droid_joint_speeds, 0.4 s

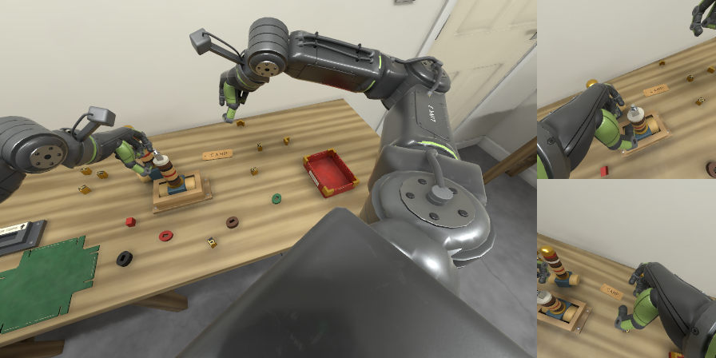R joints 83 69 -68 124 64 -77 87, 483 -255 235, 16 35 -92, 91 -42 -1, 29, tips 16 17 107, 16 78 108, 6 43 74, -10 40 66, -21 39 60. L joints 86 25 -84 94 73 -53 55, 522 -56 171, -16 -35 -92, -91 42 0, 26, tips 16 -19 106, 16 -76 107, 6 -44 74, -10 -40 66, -21 -39 59. Torso joints 387. Base. Head -41 53. Camera 78 -51 547, 45 -39 -80, -66 -75 0

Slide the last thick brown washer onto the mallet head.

[0.00, 0.00, 0.00, 0.00, 0.00, 0.01, 0.00, 0.70, 0.000, 0.000, 0.000, 0.000, 0.000, 0.000, 0.000, 0.000, 0.000, 0.000, 0.000, 0.000, 0.000, 0.000, 0.000, 0.22, 0.09, 0.12, 0.39, -0.02, -0.31, 0.42, 0.73, 0.000, 0.007, 0.002, 0.000, -0.004, 0.002, 0.000, 0.000, 0.005, 0.001, 0.000, 0.004, 0.000, 0.001, 0.005, 0.000, 0.000, 0.000, 0.000, 0.00, 0.00]
